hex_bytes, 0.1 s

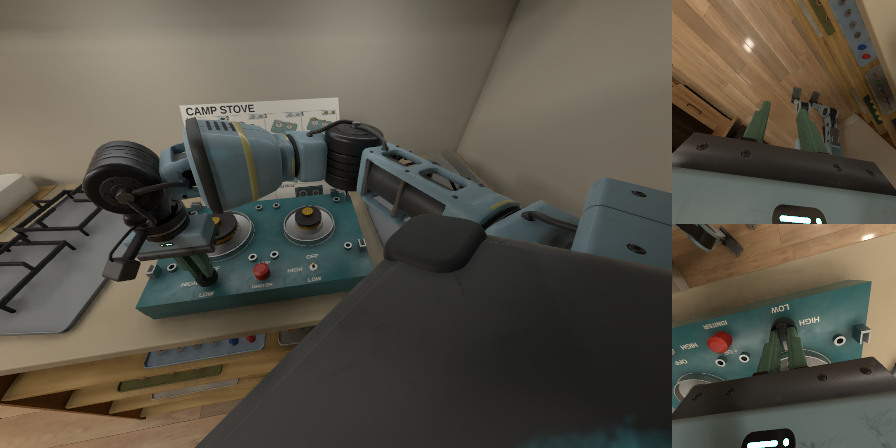R -255 367 233, 0 100 0, -99 0 -16, 11. L -423 250 -128, 0 100 0, 71 0 71, 38. Base. Head -46 46. Camera 471, 0 72 69, 100 0 0

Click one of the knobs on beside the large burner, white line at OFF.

7FC80283A800800800FFF800800800800800800A81800800800800800
